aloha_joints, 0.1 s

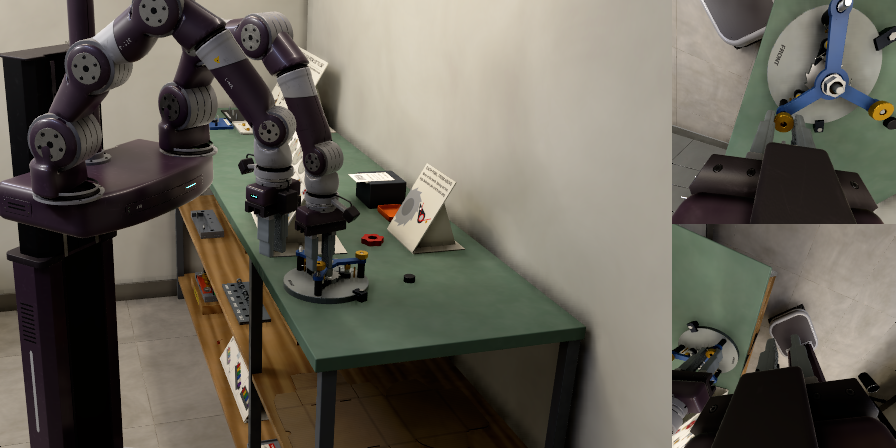R joints -15 28 10 103 0 39 28, 446 -86 194, 0 0 -100, -24 -97 0, 21. L joints -10 25 43 85 0 28 160, 437 122 88, 0 0 -100, 52 86 0, 27. Torso joints 790. Base. Camera 1165 -1319 756, -41 85 -34, 89 45 4
[-0.179, 0.428, 0.748, 1.486, -0.008, 0.480, 2.787, 0.29, -0.259, 0.493, 0.168, 1.798, 0.004, 0.682, 0.497, 0.22, 0.790, 0.000, 0.000, 0.000]

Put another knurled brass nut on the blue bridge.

[-0.179, 0.442, 0.756, 1.481, -0.009, 0.461, 2.789, 0.23, -0.259, 0.493, 0.168, 1.799, 0.004, 0.682, 0.497, 0.22, 0.790, 0.000, 0.000, 0.000]
